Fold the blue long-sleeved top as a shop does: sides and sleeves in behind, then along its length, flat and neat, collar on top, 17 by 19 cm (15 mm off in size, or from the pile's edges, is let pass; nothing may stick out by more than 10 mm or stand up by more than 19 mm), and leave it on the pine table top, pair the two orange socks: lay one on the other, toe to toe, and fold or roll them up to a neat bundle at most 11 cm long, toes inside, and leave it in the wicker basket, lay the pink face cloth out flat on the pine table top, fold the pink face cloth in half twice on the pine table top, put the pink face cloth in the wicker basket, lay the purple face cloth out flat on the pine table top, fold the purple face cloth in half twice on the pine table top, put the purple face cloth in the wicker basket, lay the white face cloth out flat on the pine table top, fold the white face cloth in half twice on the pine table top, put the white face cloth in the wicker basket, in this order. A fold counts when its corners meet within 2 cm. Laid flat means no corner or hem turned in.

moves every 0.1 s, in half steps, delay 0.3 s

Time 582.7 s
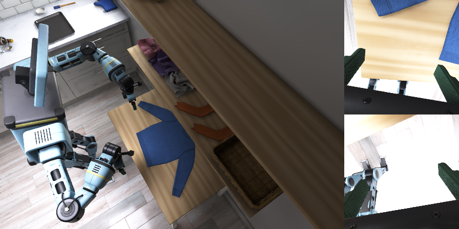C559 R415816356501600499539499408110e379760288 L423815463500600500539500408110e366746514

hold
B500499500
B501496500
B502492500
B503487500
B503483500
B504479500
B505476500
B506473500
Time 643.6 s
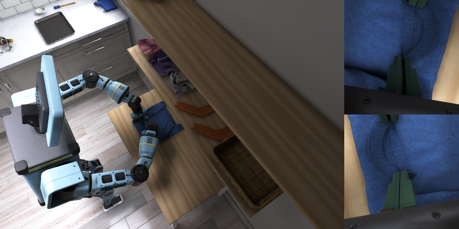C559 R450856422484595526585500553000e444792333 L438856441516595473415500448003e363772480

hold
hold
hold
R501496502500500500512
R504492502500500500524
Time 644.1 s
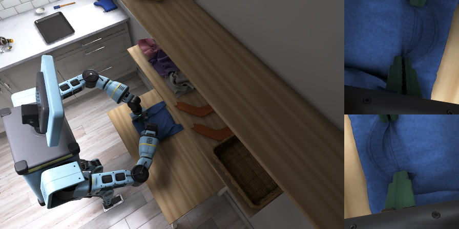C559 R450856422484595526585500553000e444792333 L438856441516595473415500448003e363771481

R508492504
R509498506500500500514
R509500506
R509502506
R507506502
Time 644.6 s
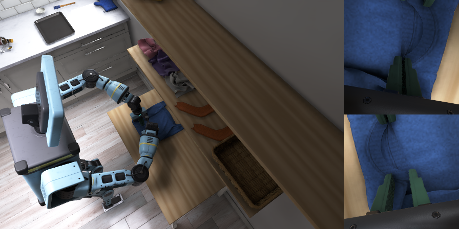C559 R451855423484595526585500552031e444791333 L438856441516595473415500448003e363771481

R503512500
hold
R498504501500500500494
hold
R496502498500500500490
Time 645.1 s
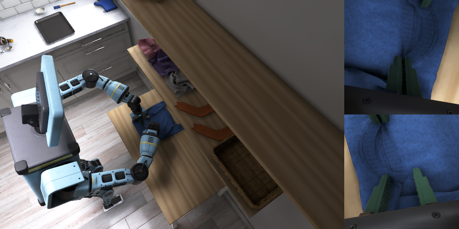C559 R452856424483595526585500552036e444791335 L438856441516595473415500448003e363771481

hold
R496500498500500500492
R496500498
R498502497500500500494
R498502497
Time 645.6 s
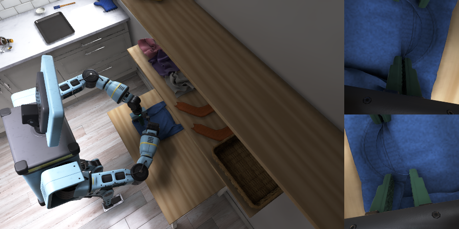C559 R452856423483595526585500552019e444792335 L438856441516595473415500448003e363771481

R496500498500500500496
R495500496
R495500496500500500495
R496500498
R497502500
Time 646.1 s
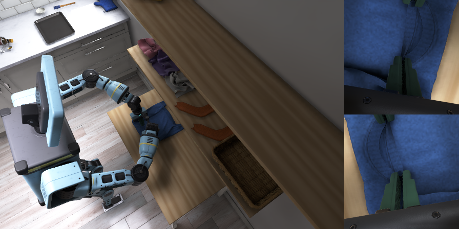C559 R450856423484595527585500552006e444792334 L438856441516595473415500448003e363771481

hold
hold
hold
R496484498 L499486498
R495470496 L495470496
R495464496e511480492 L494464495
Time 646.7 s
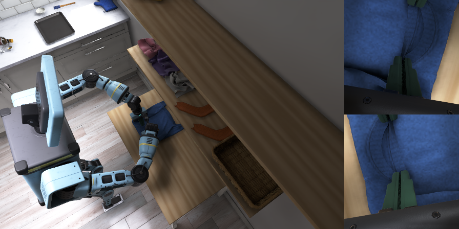C559 R450856422484595527585500552001e444792333 L438856441516595473415500448003e363771481

R491470494 L491470494
R490472493 L491472494e494476509
R487476492 L487476492e494476509
R483478490 L485478489
R478480487 L479480488
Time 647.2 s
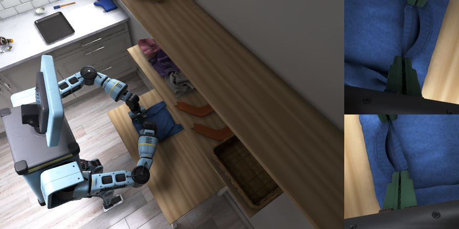C559 R448849421484595527585500552001e446789331 L436849440516595474415500448003e361767483

R475480486 L475480486
R473482483 L473482483
R470486480 L471486481
R470490482 L471488481
R482494489 L481494487
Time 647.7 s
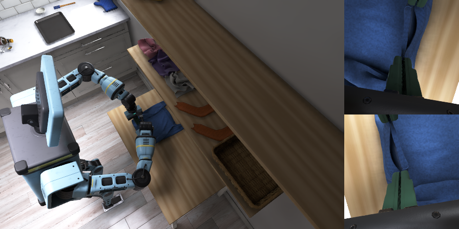C559 R442843418484595527585500552001e448787327 L430843437516595474415500448003e359762486

hold
hold
hold
hold
R482504489502500496500 L483502490504500495500
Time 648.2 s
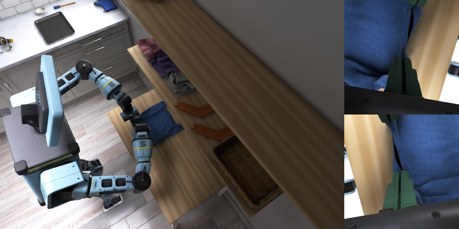C559 R437841415484595527585500552001e448787323 L425840434516595474415500448003e357760488

R465506479506500491500 L466506480506500488500e490484510
R460508475508500487500 L460508475508500487500
R462508478508500487500 L462508475506500488500
R466510480507500490500 L467510482507500490500
R470512482506500491500e496506481 L470514482507500490500
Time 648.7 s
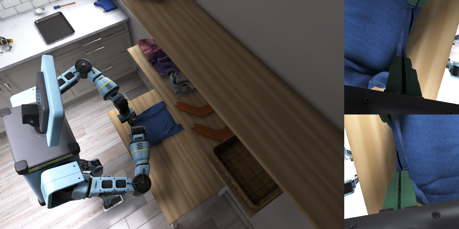C559 R432842412488595529585494552001e448788320 L421842431521595477415506448003e355758489

R473514483504500492500e497506485 L473514483504500492500
R474516484 L474514484502500496500
R477520485 L475518486
R478520487 L478520487502500499500
R478524487 L481524487
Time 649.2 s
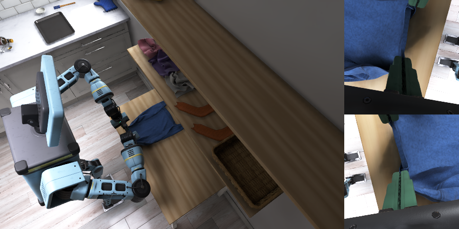C559 R424845406497594535584483552001e447791314 L412845425530594482416516448003e353759491

R481524487 L481526487
R483526490 L483526490
R487526492 L486526491
R492516496 L491516494
hold
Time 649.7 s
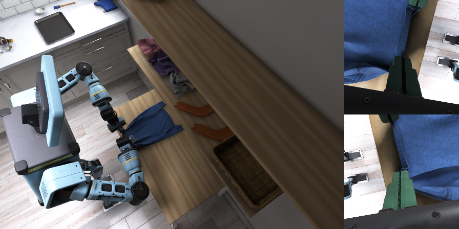C559 R418851403497594535584483552001e445795311 L406851422530594483416517448003e352765490

hold
hold
R500502500
hold
R500500500502500499500
hold
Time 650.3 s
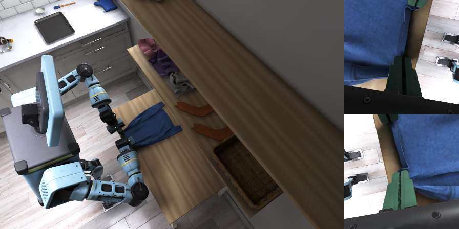C559 R417854402497594535584483552001e444797311 L405854421530594483416517448003e352768490

R498500497500500500511 L499500498499500498510
R495498496 L496500498
R493496498500500500513 L493496498500500500513
R495492496 L493492498
R498478494499500498513 L494478499500500500513e502480503
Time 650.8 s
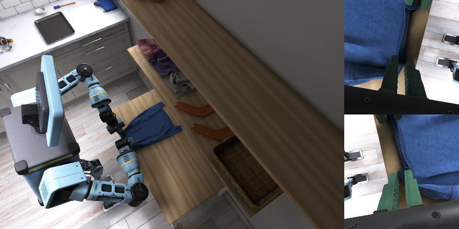C559 R416854402497594535584483552012e444797310 L404854421531594482416517448013e352768490

R500458493 L494460502
R502454493498506501507 L494454505500494503506
R504462492496518505500 L493462508499482506500
R506472491495528506505 L494472509498474507505
R507478490492532506500 L495478511499468508500
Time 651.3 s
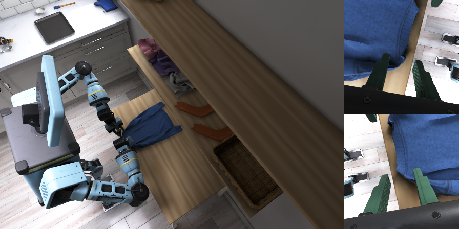C559 R415847400498594535584483551044e445795310 L403847421531594482416517448043e351764491

R507482490492534506505e503492508 L497482512497466510505
R509484491492534506500 L497484512497466510500
R510484490493534508505 L497484512497466510505
R510486490493534508500 L495488511497466510500
R510486490490534507505 L495486514497466510505e502490499
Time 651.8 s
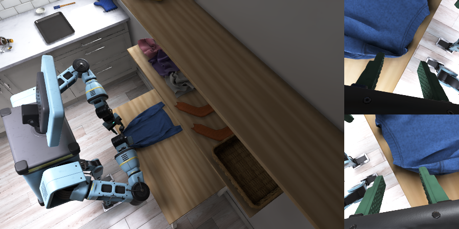C559 R417840398502596530596490526054e446793310 L401840424527595488433510427053e350761493

R509486491490532507500 L495486514498466511500
R509484491492532506505 L495484514500466510505
R509484491493534508500 L497484512499466508500
R511482492495534506507 L497482512499466508508
R511480492494534505500 L497480512499466508500
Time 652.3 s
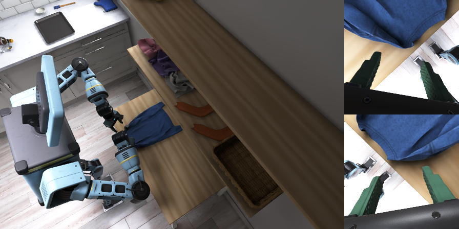C559 R420836395504598521600497495069e446793312 L400836427521598494460503408068e349759493

R511476492491534504509 L499476513499466508508
R512474493491536504500 L501476514499466508500
R515474497492534503508 L502474516500466507509
R515474497494534505500e508482511 L505474516500464507500e502480499
R516472495494534505508e514466509 L507472517500464507508
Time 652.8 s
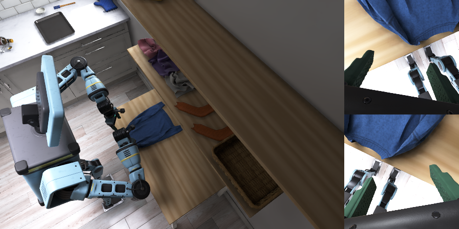C559 R423830393505599513593501462085e446792314 L399830431514599498492499400084e349757494

R519472496492534503500e517458510 L506470518500466507500
R520472497492534503509e517458510 L506470518500466507509
R519468499494534505500e516456508 L507470517500466507500
R514474499495528504500e512464506 L507474512499474506500
L502488506500488503500
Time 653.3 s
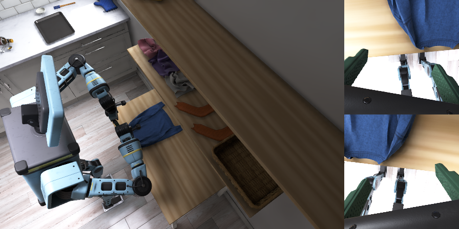C559 R427823392504600505575500434108e449786317 L400822435507600501525500403108e349753494

hold
R500500500 L500500500
hold
hold
R496502518502502499494 L498502538500506497494
R492504536505504496487 L497502577501510494487
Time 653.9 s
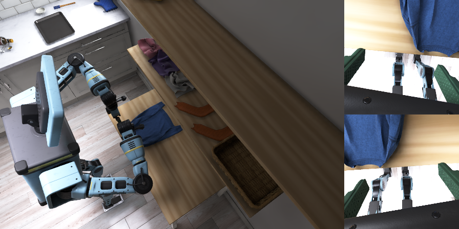C559 R430818392503600502564500423110e452779319 L401818438503600502540500408110e349750494

R490504544506504495500 L496504592501512492500
R491506546506504495494 L498504588501512492494
R493510545506504495500 L505506581502512493500
R494512546506504495493 L511506579502512493493
R495512551506504495500 L513506575502512493500e464498512
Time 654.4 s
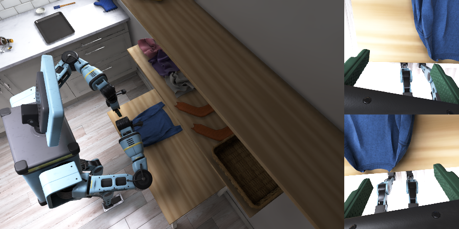C559 R428819399506600506562501421091e451780324 L401819453508600502533499406091e338751499

R494512554506502495493 L516506573504512492494
R496514552508504494500 L521508566504514492500
R498516556508504494491 L528508562503516490496
R498520558508504494500e485502541 L531512559505522489500
R499524560510504493490e482502540 L532514558505528489495
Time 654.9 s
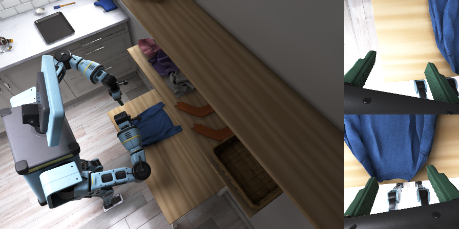C559 R427822413510599511559503419077e448782335 L404821475515599503522500402078e326752503

R502528563510504493500 L534518557505530489500
R503534565508504494491 L538524556505530486496
R504538566508504494500 L543526553505530486500
R506540572510504493491 L547528550506532488495
R507542574510504493500 L551528547506532488500
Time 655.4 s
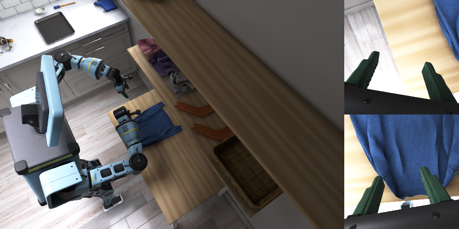C559 R427829430517597518556506417051e443784346 L413825491526597502497503400065e324755503

R508542569508504494500 L551528542505528486500e532520489
R505526544506502495500 L532518526504518492500
hold
hold
hold
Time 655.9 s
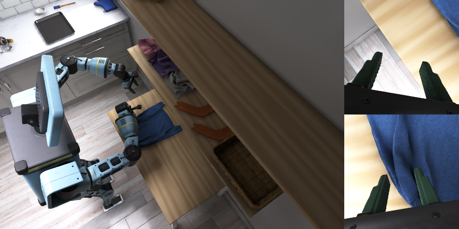C559 R428840448523594524553509416040e434787359 L426832504537593498471509405060e330761501

R513518511496500495495
R523536521493502490490
R520538517493502490500
R513532511495502489500 L500500500
R505532504
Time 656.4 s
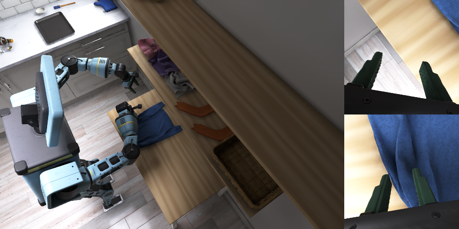C559 R430843450526594523553506416030e432788361 L426832504537593498470510405060e331761501

R501530502
R502526499e497506502
R500524500
R500514500
hold
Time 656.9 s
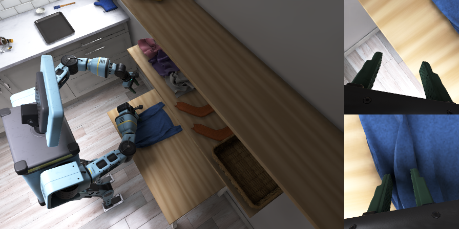C559 R433852453532593520552500415030e426790366 L426832504537593498470510405060e331761501

hold
hold
R500500500500500500494
R502500499500500500490
hold
R500500497500500500492
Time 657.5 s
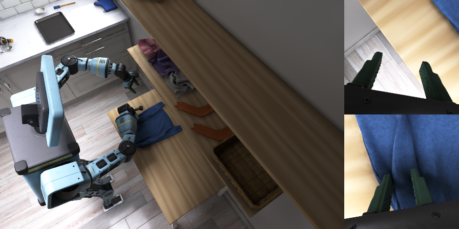C559 R433855452532593520552500415029e426791366 L426832504537593498470510405060e331761501

R500500497
R502500499500500500496
R502500499
R502500499500500500495
R500500497
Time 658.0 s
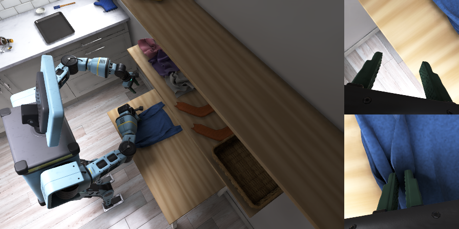C559 R433855452532593520552500415006e426791366 L426832504537593498470510405060e331761501

R500500497
hold
hold
hold
hold
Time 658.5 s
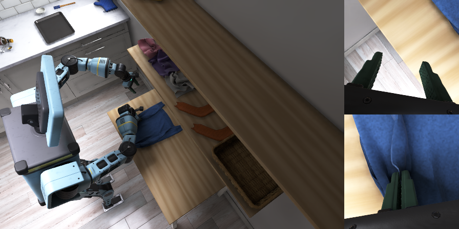C559 R433855451532593520552500415003e426791365 L426832504537593498470510405060e331761501

hold
R494476502500488500500
R488454504500478500500
R485454503500474500500
R479470505500470500500
R471482511500468500500
R466490518500468500500e502488506
R459492522500466500500
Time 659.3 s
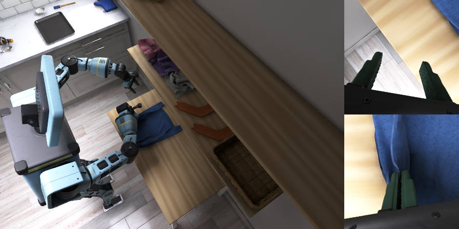C559 R431847452529593524563500423003e430788364 L426832504537593498470510405060e331761501

R456494525500466500500
R453496524500466500500
R453498524500468500500
R458502523500468500500
R461510521500468500500
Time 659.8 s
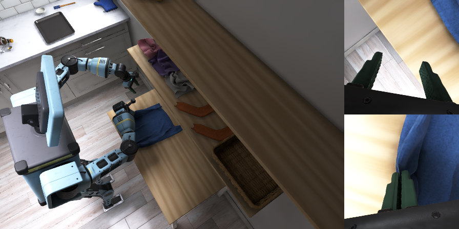C559 R420844458519593532586500449003e429786366 L426832504537593498470510405060e331761501

R461518521501468502500
R461526518503470500500
R461534518502470499500
R466536518500470500500
R478522511500482500500
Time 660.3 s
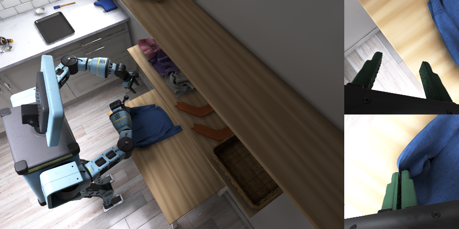C559 R408847464508593536597500477003e425786370 L426832504537593498470510405060e331761501

hold
R500500500
hold
hold
hold
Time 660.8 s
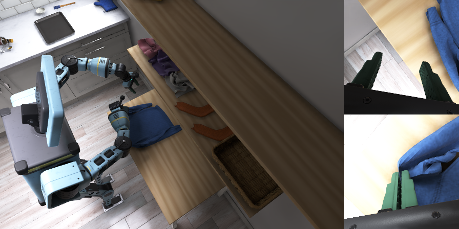C559 R402853467503593537600500494003e420789373 L426832504537593498470510405060e331761501

L514502485498486497496
L529504469496472495493
L537506463496468495500
L538508465496468495496
L537512466496468495500
L537512466496468495497e537502483
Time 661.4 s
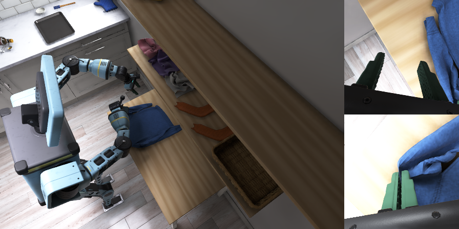C559 R402853467503593537600500493003e420789373 L430833500539592501483509402053e333762500

L538512467495470494500e540502481
L541514468497468492496
L541518468498468494500
L541520465498468494497
L542522469500470493500
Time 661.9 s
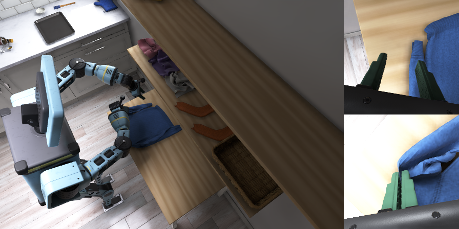C559 R402853467503593537600500493003e420789373 L441836491542590510514504401042e343763496

L546526469501470492497
L546530469501468492500
L545530470500470493500
L526518481499482496500
L508504494
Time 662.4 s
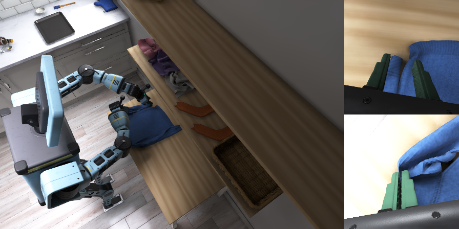C559 R402853467503593537600500493003e420789373 L453843482543588522543502410036e356769487

hold
hold
R500502500507498500500 L505510504502514499496
R500500497514498499500e522506479 L512518506500528497492e496504505
R500500497517500500500 L510522507499532498500
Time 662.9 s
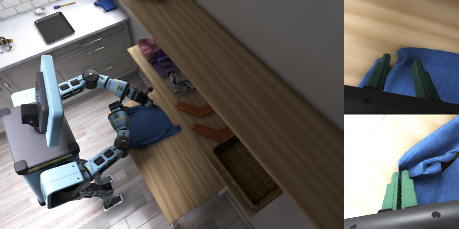C559 R402853467503593537600500493003e420789372 L458846478542587526553500415036e363773480

R500498500517500500500 L508516504500532500497
R498498501517500500500 L506518501502530499500
R498500501514500499500 L504518499500526497500
R498500501510500500500 L502520499499516498500
L500520500
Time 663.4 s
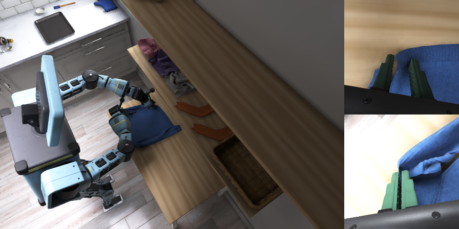C559 R402853466503587550600500494003e424791368 L460850480549586515529500404025e362774481

L500520500
L502518499
R500500500 L500510500
hold
hold
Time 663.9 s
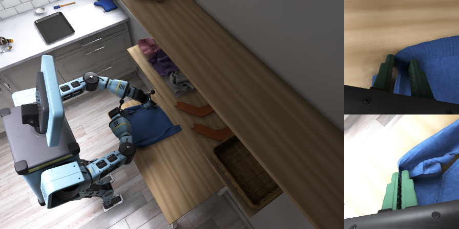C559 R402853467503584555600501494003e425793365 L461856480551586510520500402025e361778480

L499506498501500502495
L499506496501500502490
L499506496
L499506498500500503495
L498506497
L499506498501500502497
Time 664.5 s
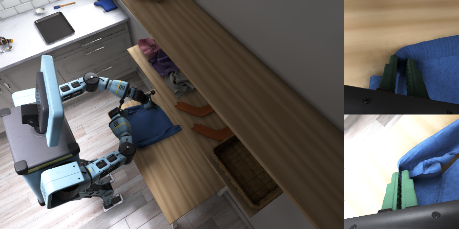C559 R402853466503584555600501494003e425793365 L461856479551585510520500402015e362779479

L499506496
L498506497500500500495
L499506496
hold
hold
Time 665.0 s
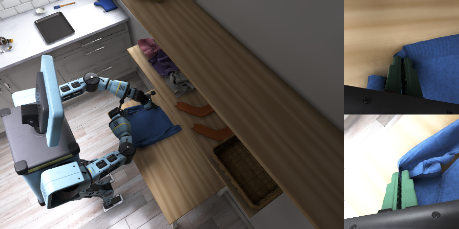C559 R402853466503584555600501494003e425793365 L461856478551586510520500402004e362779479

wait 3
R503482498501512504500 L500500497498496501500
R505464494504524509500 L501496494496494501500
R507460490505528511500 L502490496
R509464486504528512500e514498485 L503488498497494500500
R510466483504528512500e515498484 L502488496497494500500
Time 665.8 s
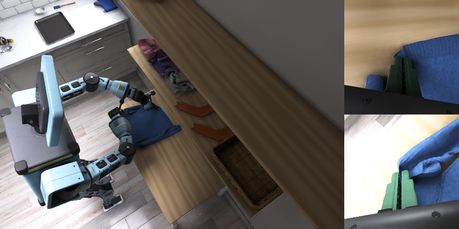C559 R402851466504584555599502490003e426793365 L461856478551585510521500402002e362779479

R511468482505528511500e511502482 L502490493497494500500
R515470477504528512500 L504492495497494500500
R517470473502528513500 L507492492497494500500
R522476466499528513500 L506496491497494500500
R525476462499528513500 L506494488499496498500
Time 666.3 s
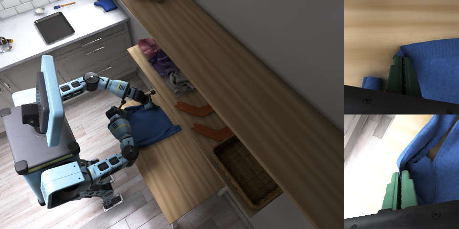C559 R405841462510582557592513464003e429794360 L462853476551586510526496403002e362777479

R523482461499528513500 L506494488499496498500
R525488460499530513500 L506496488497494500500
R527494458499530513500e513508471 L509498489498494501500e513494491
R528498457499528513500e514508468 L509498489498494501500
R530500456499528513500e511510465 L508498487499494498500
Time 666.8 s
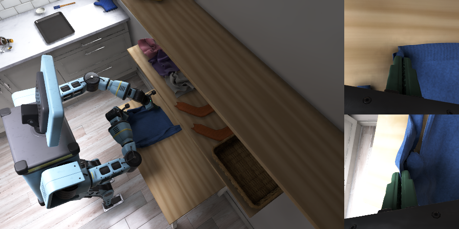C559 R411834453515583554577524441003e433795353 L463851474551585511530494405002e364777478

R527502456498528511500 L508498487499494498500
R527502456498528511500 L506500488497494500500
R527502458501528512500 L507500490497494500500
R527508458501530512500 L507500490497494500500
R525514460498530511500 L506502488
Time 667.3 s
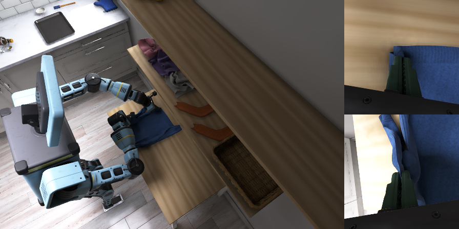C559 R419833441520585549555532423003e436798343 L466850470550586512536493407002e366776475

R523520461498528511500 L507502490500494500500
R523524464499528513500e499512468 L507502490499494498500
R521528467499530513500 L506504491499494498500
R517530473498530511500 L505504494497494500500
R513532478498528511500 L504506495497494500500
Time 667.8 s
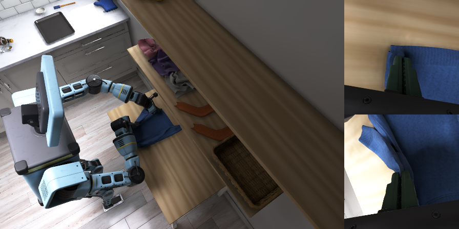C559 R426836429523587543528537411003e437803334 L467851467550586513541491409002e368777473

R511530482498528511500 L502506496
R510532483498530511500 L501506494500496500500
R509534486498530511500 L502506496497494500500
R507538490498528511500 L503508498497494500500
R502538493500526510500e487516499 L502508499500494500500
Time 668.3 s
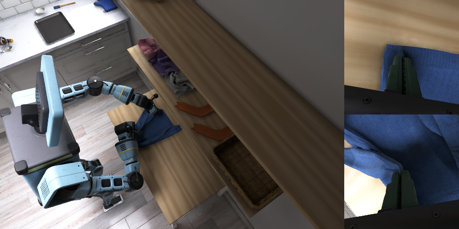C559 R430844422524590536498537407003e434808328 L469852465550586514545489411002e370778470

R500522497499516506500 L502504499500496500500
R502506499500506503500 L500500500
hold
hold
R500500500500500500510 L502500499500500500510
